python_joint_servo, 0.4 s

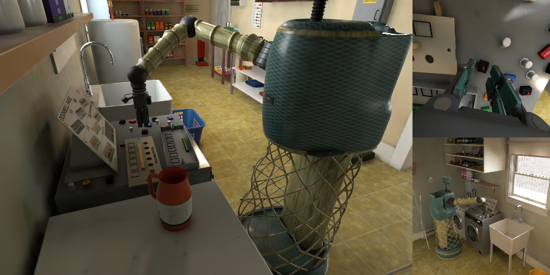R joints 115 56 50 110 97 68 -121, 690 -328 69, -1 -1 -100, -18 -98 1, 33. Torso joints 668. Base. Camera 718 813 573, -26 -84 -47, -96 29 1
arm.servo_j([2.005, 0.970, 0.874, 1.924, 1.691, 1.194, -2.119])
arm.gripper.move(0.033)
torso.move(0.668)
base.move(0.000, 0.000, 0.000)

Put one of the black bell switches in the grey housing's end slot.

arm.servo_j([1.979, 0.970, 0.883, 1.922, 1.671, 1.183, -2.114])
